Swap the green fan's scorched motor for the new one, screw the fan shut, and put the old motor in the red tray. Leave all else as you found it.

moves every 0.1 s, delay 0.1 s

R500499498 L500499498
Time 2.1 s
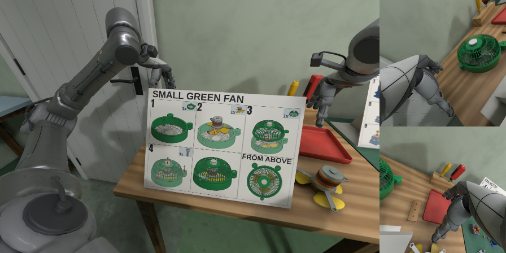C534 R596557349500600500551500586104t509490633i525612635m507613635r489613631e632524257 L475555383500600500450500414104t509510633i525388635m507387635r489387631e396561342 E530535

R501498498 L500498498
R501496499e499498502 L500495499e502497501
R500492499e500494502 L500491499e502493501
R500487498e500489502 L501487498e502488501
R500484498e500485501 L501483498e501485501
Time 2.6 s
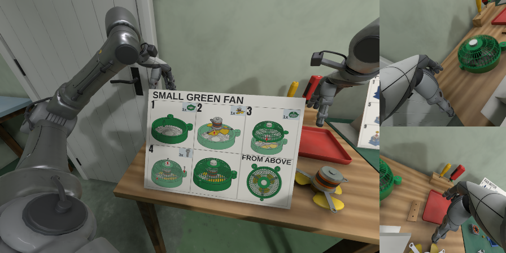C534 R596557349500600500551500586104t509490633i525612635m507613635r489613631e632524257 L475555383500600500450500414104t509510633i525388635m507387635r489387631e396560342 E530535

R501480498e499482501 L500480498e501482501
R500476499e499480501 L500476499e502479502
R500473499e499478502 L500473499e503477502
R500472498e499476502 L500471498e503475502
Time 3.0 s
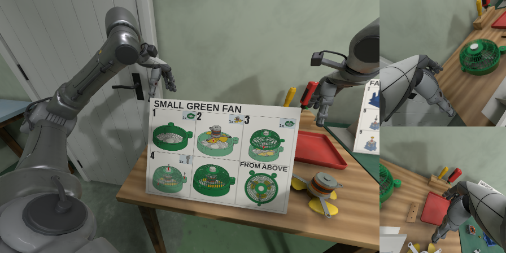C534 R596556349500600500551500586104t509490633i525612635m507613635r489613631e631522257 L475554383500600500450500414104t509510633i525388635m507387635r489387631e397559342 E530535

R500473498e499476501 L500473498e502475501
R500476498e499478501 L500476498e502478501
R501478499e499481502 L500478498e502480501
R501480499e500482502 L501479499e502481501
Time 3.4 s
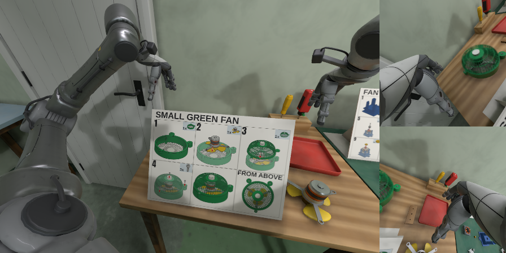C534 R596555349500600500551500586104t509490633i525612635m507613635r489613631e631522257 L475553383500600500450500414104t509510633i525388635m507387635r489387631e397559342 E530535

R500479498e500480502 L501478499e502479501
R500475498e500477501 L500475498e502477501
R500474498e499477501 L500474498e502476501
R500478498e499480501 L500477498e501479501
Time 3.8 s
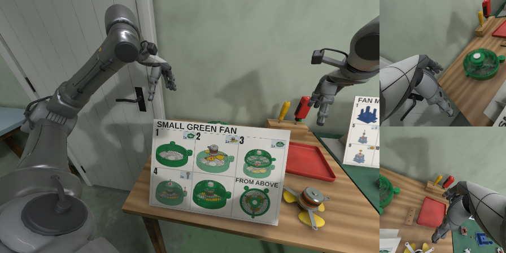C534 R596555349500600500551500586104t509490633i525612635m507613635r489613631e631522256 L475554383500600500450500414104t509510633i525388635m507387635r489387631e397559342 E530535

R500480498e499483502 L500480498e502482501
R501481499e500483502 L500481498e502483501
R501478499e500480502 L501478498e502480501
R500476498e500478501 L501476498e502477501
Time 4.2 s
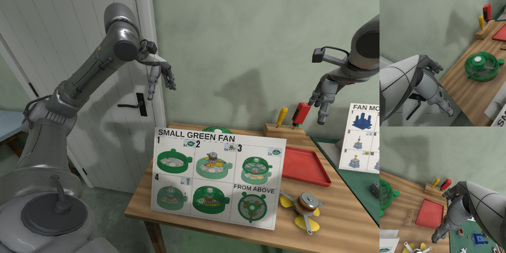C534 R596556349500600500551500586104t509490633i525612635m507613635r489613631e631522256 L475554383500600500450500414104t509510633i525388635m507387635r489387631e397559342 E530535

R500475498e499477501 L500474498e502476502
R500478498e499480501 L500477498e502480501
R501479498e499482502 L500479499e502481501
R501480498e500482502 L501480499e502482501
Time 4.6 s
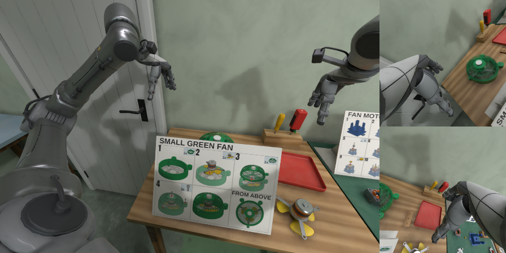C534 R596555349500600500551500586104t509490633i525612635m507613635r489613631e631522257 L475553383500600500450500414104t509510633i525388635m507387635r489387631e397559342 E530535

R500478498e500479502 L500477498e502479501
R500476498e499478502 L500475498e502478501
R500477498e499479502 L500477498e502479501
R501477498e499480502 L500478498e502479501
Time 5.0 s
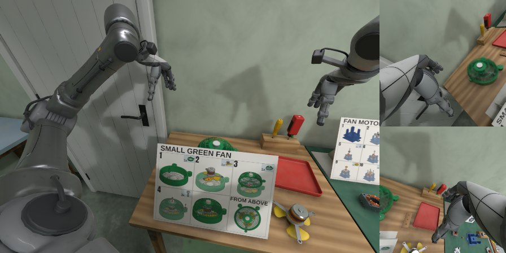C534 R596555349500600500551500586104t509490633i525612635m507613635r489613631e631522256 L475553383500600500450500414104t509510633i525388635m507387635r489387631e397559342 E530535

R501479499e500481502 L501479498e502480501
R500477498e499479502 L501477498e502478501
R500478498e499479502 L500477498e502479501
R500477498e499479502 L500476498e502479502
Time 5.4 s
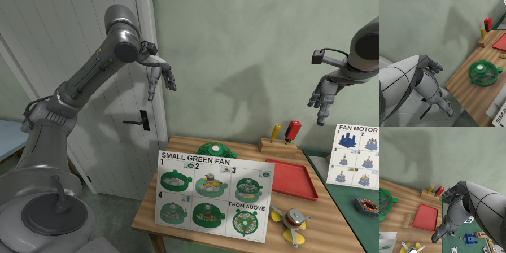C534 R596555349500600500551500586104t509490633i525612635m507613635r489613631e631522256 L475554383500600500450500414104t509510633i525388635m507387635r489387631e396559342 E530535

R501477498e499480502 L500476498e502479502
R500479498e499481502 L500479498e502480501
R501479498e500482502 L500479498e502481501
R500477498e500480502 L501477498e502480502
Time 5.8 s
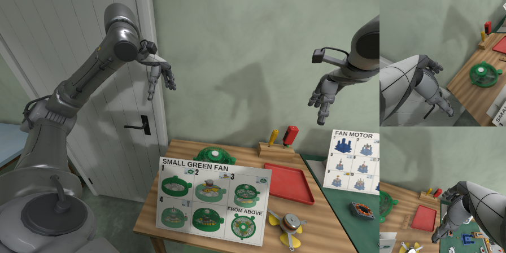C534 R596555349500600500551500586104t509490633i525612635m507613635r489613631e631522256 L475554383500600500450500414104t509510633i525388635m507387635r489387631e397559342 E530535

R500477498e500478502 L501477498e502478501
R500480498e500479502 L500480498e501480500
R501484498e500483501 L500483498e501484500
R501488498e500489501 L500487498e502488501
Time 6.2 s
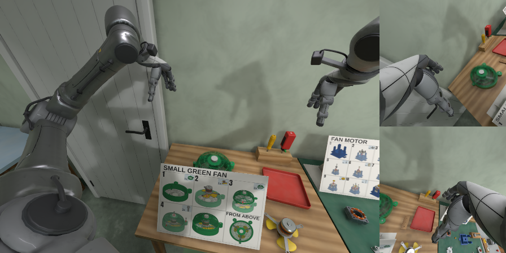C534 R596557349500600500550500586104t509490633i525612635m507613635r489613631e632523256 L475555383500600500450499414104t509510633i525388635m507387635r489387631e396560341 E530535

R501492498e499494502 L501491498e503493501
hold
hold
hold
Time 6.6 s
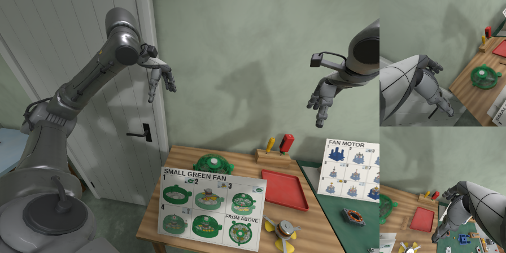C534 R596557349500600500551500586104t509490633i525612635m507613635r489613631e632524256 L475555383500600500450500414104t509510633i525388635m507387635r489387631e396561341 E530535

hold
R500498498 E499501
E484513
E456536
E426561
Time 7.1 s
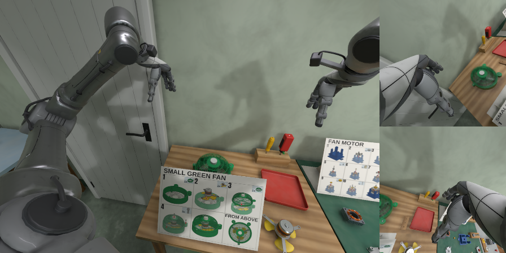C536 R592557352500600500548500588104t509490633i525612635m507613635r489613631e631524260 L471555382500600500452500412104t509510633i525388635m507387635r489387631e393560339 E529536

E408575
E413572
E439550
hold
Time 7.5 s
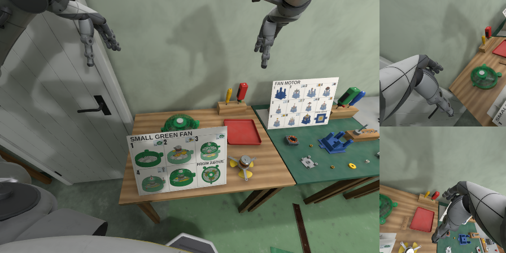C552 R545551379500600500516500599104t509490633i525612635m507613635r489613631e612518305 L420549367500600500484500401104t509510633i525388635m507387635r489387631e362555299 E509552

hold
hold
hold
hold
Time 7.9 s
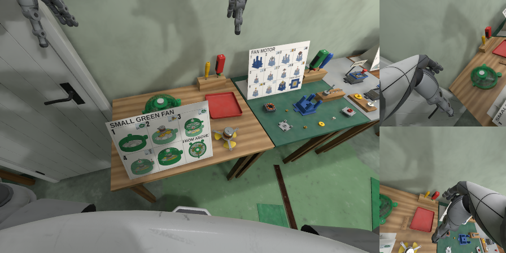C555 R534550383500600500509500600104t509490633i525612635m507613635r489613631e607517314 L410548361500600500492500400104t509510633i525388635m507387635r489387631e357553290 E505556

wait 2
B505500500
B515500500
B526500500
B536500500
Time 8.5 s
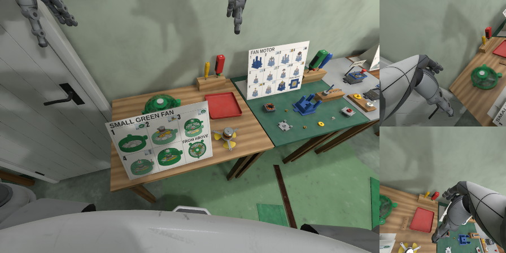C555 R534549383500600500509500600104t509490633i525612635m507613635r489613631e607517318 L410547362500600500492500400104t509510633i525388635m507387635r489387631e358554294 E505556

B542500500
B545500500
B544500500
B539500500
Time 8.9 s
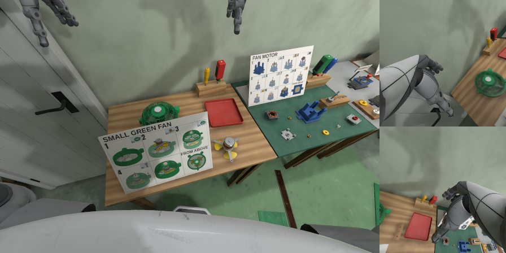C556 R534550383500600499509501600104t509490633i525612635m507613635r489613631e607517315 L411548362500600499492499400104t509510633i525388635m507387635r489387631e358553291 E505556

B531500500
B521500499
hold
hold
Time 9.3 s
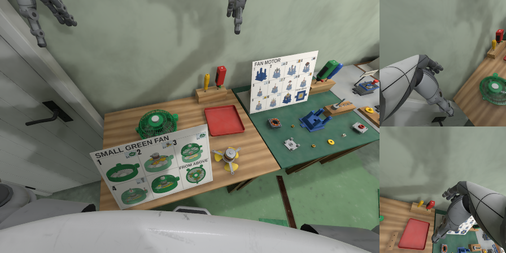C556 R534550382500600499509501600104t509490633i525612635m507613635r489613631e607516313 L410548360500600499492499400104t509510633i525388635m507387635r489387631e357553288 E505556

hold
hold
hold
hold
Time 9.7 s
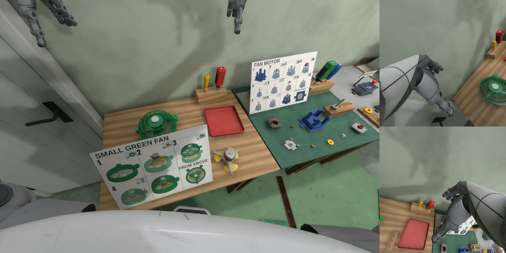C555 R534549382500600500509500600104t509490633i525612635m507613635r489613631e607517315 L410547361500600500492500400104t509510633i525388635m507387635r489387631e358553291 E505556

hold
hold
hold
hold
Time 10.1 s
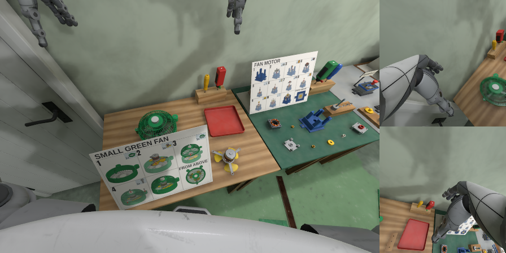C556 R534550382500600499509501600104t509490633i525612635m507613635r489613631e607517314 L410548361500600499492499400104t509510633i525388635m507387635r489387631e357553289 E505556

hold
R503508505502504502500t500503501i500497501m500497500r500497500 L499513498498502500500t500497501i500503501m500503500r500504500e495495490
R505517511503509504500t501507501i500493501m500493500r500493500 L497528498495504501500t501493501i500507501m500507500r500507500e492499484
R507524516505513506500t501509500i500490500m500490500r500490500 L493542496492506501500t502490500i500510500m500510500r500510500e493510484
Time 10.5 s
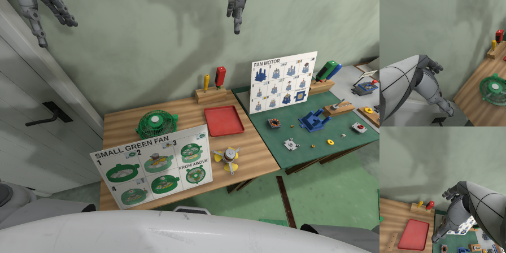C555 R535552384499600501512499599103t509492634i525610635m507611635r489611631e607519315 L410551361500600498490498401103t509508634i525389635m507389635r489389631e355553286 E505556

R507527519506515507500t502510500i500490499m500489500r500490500 L492550494491508501500t502490500i500510499m500511500r500510500
R508531520507516508500t502509500i500491499m500489500r500490500 L491555494491508501500t501491499i500509499m500511500r500510500
R508531521507517508500t502510500i500491500m500490500r500490500 L491555494493508501500t501491500i500509500m500511500r500510500
R509532520507518508500t502509500m500495500r500495500 L491555493496508500500t501495500m500505500r500505500
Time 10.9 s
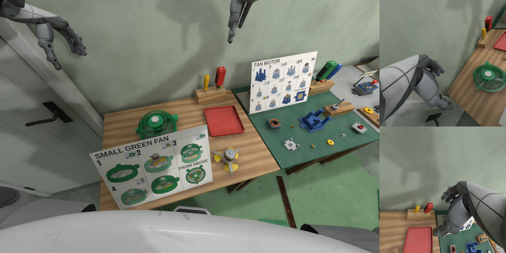C555 R537564393490599510533494594076t511504634i525597635m506597635r489598631e607526316 L406572359497599485480485403076t511495634i525403635m506403635r489402631e353561279 E505556

R508532520507518508500t501503500i500494500m500495500r500495500 L491555491500508499500t501495500i500505500m500504500r500505500
R507531520508517508500t500499500i500499500m500499500r500496500 L491555491504508497500t500490500i500506500e499540471
R507531520508517507500t500509500i500494500m500496500 L491555490508508496500t500499500i500501500m500501500r500501500e501546464
R508532520507517507500t500501500i500499500m500499500r500499500 L490553491512508495500t500501500m500501500r500501500e504549457
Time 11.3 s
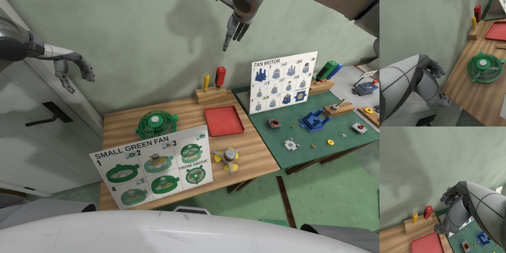C555 R539577402483596523556490582066t512509634i525591635m506592635r489591631e605534319 L402595356498599487468487406060t513486634i525411635m506409635r489408631e352577266 E505556

R508532521507517508500t500503500i500498500m500498500 L490550490515507494500e509550453
R508532521507517508500t500498500i500502500 L491547490517507494500
R507532520508518508500 L492545490518506494500
R507531520508518508500 L492542491517506494500
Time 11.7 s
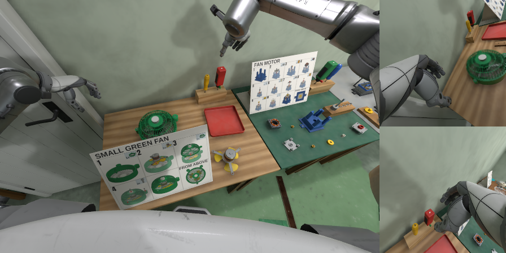C555 R542590412480591536575491565060t512513634i525589635m506590635r489591631e601544322 L398615354507599508458510410064t512489634i525409635m506409635r489409631e357596246 E505556

R507532521507517507500 L492540492516505494500
R507532521507517507500 L494532494513504495500
R507533521507517508500 L496524495509502497500
R506533520507517508500 L498512497505501498500
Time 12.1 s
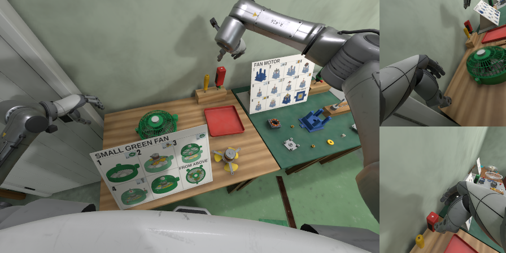C555 R545603422481585550590495544061t512512634i525590635m506589635r489591631e593553325 L396630353516595527454532417064t512489634i525409635m506409635r489409631e364606232 E505556

R506533518507516507500e472518507
R504530512505511504500e475511506
R503524505503505502500e482507505
R501514500
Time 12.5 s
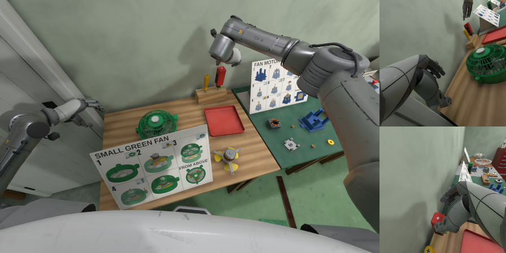C555 R546616429484579559596500527061t512512634i525590635m506589635r489591631e584559327 L395632352517594530454535418064t512489634i525409635m506409635r489409631e364607231 E505556

hold
hold
hold
L501499499
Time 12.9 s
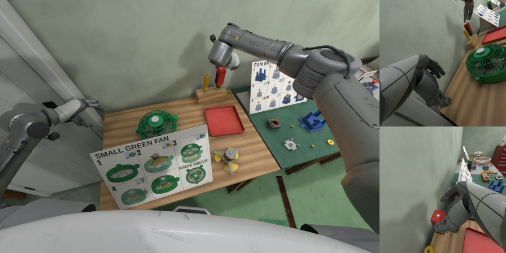C555 R547619429484579560597500526061t512512634i525590635m506589635r489591631e584559328 L395632352517594530454534418064t512489634i525409635m506409635r489409631e364607231 E505556

hold
R501498498 L502498498
R502498497500501500500
L502498498
R501499498500500500500
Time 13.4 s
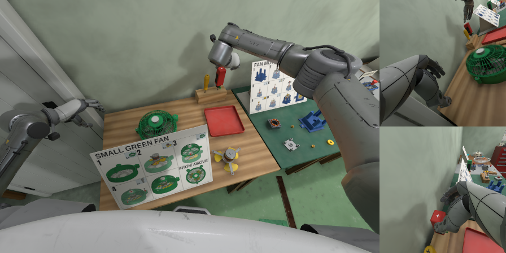C555 R547618429484579560597500525061t512512634i525590635m506589635r489591631e584559328 L396632352517594530454534418064t512489634i525409635m506409635r489409631e364607231 E505556

R501499499
hold
R501505501500499500500t501503500i500497500m500496500r500497500
R499516505500497500500t501505500i500495500m500495500r500495500
R498529507500496500500i500495500m500495500r500495500e483510503
